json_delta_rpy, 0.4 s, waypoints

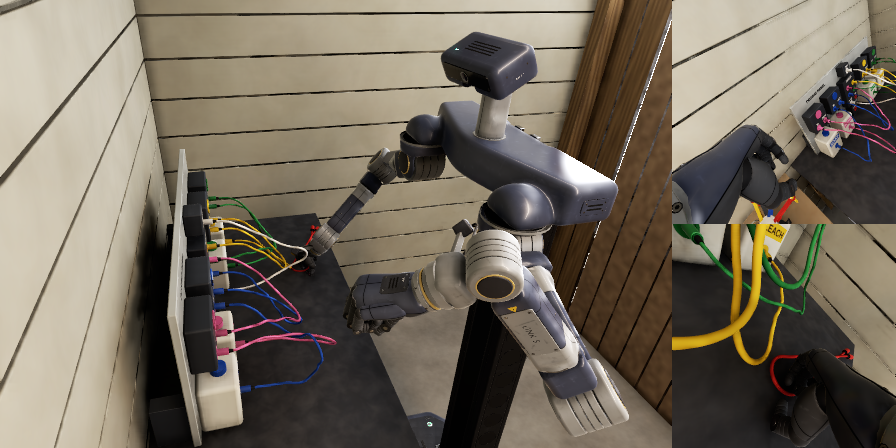R 344 -502 -5, 0 0 -100, 33 -94 0, 11, tips 17 29 106, 18 65 107, 6 44 74, -10 40 66, -21 39 60. L 406 343 511, 12 -25 -96, -88 43 -22, 12, tips 15 -28 124, 16 -66 125, 6 -44 75, -10 -40 66, -21 -39 59. Base. Camera 598 864 1014, -22 -83 -51, -97 24 2

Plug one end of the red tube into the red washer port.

{"right": {"position": {"x": -0.1, "y": 0.3, "z": -1.9}, "rotation": {"roll": 0.1, "pitch": 0.1, "yaw": 0.0}, "grip": 0.04, "thumb": {"thumb_x": 0.0, "thumb_y": 5.0, "thumb_z": 0.0}, "index": {"index_x": 0.0, "index_y": -4.0, "index_z": 1.0}, "middle": {"middle_x": 0.0, "middle_y": -0.1, "middle_z": 0.6}, "ring": {"ring_x": -0.1, "ring_y": 0.1, "ring_z": 0.5}, "little": {"little_x": -0.1, "little_y": 0.1, "little_z": 0.6}}, "left": {"position": {"x": 0.3, "y": -0.5, "z": 0.0}, "thumb": {"thumb_x": 0.2, "thumb_y": -0.4, "thumb_z": 0.0}, "index": {"index_x": -0.2, "index_y": 0.1, "index_z": 0.0}, "middle": {"middle_x": -0.1, "middle_y": 0.0, "middle_z": -0.1}, "ring": {"ring_x": -0.1, "ring_y": -0.1, "ring_z": -0.6}, "little": {"little_x": 0.6, "little_y": 0.0, "little_z": -0.8}}, "base": {"forward": 0.1, "left": 0.0, "turn_left": 0.0}}
